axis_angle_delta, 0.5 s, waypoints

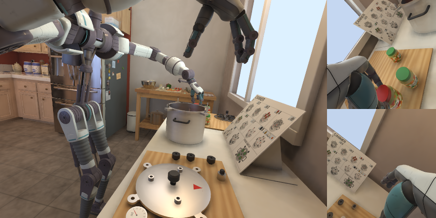R 688 -436 1268, -1 0 -100, 99 12 -1, 119, tips 21 -14 152, 34 129 154, 9 130 155. L 680 383 978, 11 13 -98, -77 64 0, 24, tips 21 -26 153, 23 -87 155, 9 -54 85. Base. Camera 646 -895 1213, -18 96 -24, 98 20 8

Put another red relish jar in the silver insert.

right position: -0.1 0.0 0.0; thumb: 0.0 0.0 0.0; middle: -0.1 0.0 0.0
left position: -1.7 -6.7 8.6; rotation: -0.07 0.05 1.00 13.5; gripper: 0.9; thumb: 0.2 -1.8 -0.3; index: 0.2 1.7 -0.4; middle: 0.0 -0.1 -0.6
base: 0.0 0.0 0.0
